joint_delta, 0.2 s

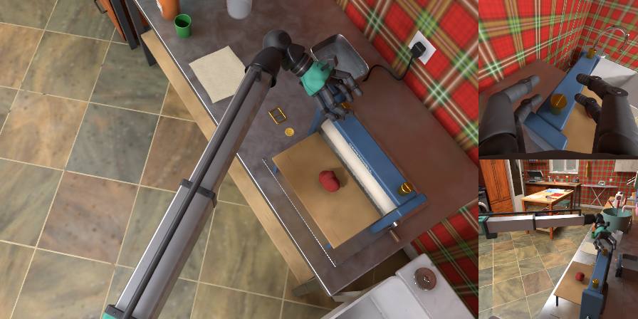R joints 57 264 300 -67 -96 170, 415 -978 289, -83 -41 -39, -51 84 19, 57, tips 18 -37 147, 18 36 147, -18 36 146, -18 -36 146. Torso joints 955. Camera 127 -460 1279, 29 -18 -94, -53 -85 0

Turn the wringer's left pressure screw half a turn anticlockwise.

R502501501521502501499i500500500m500500500r500500500
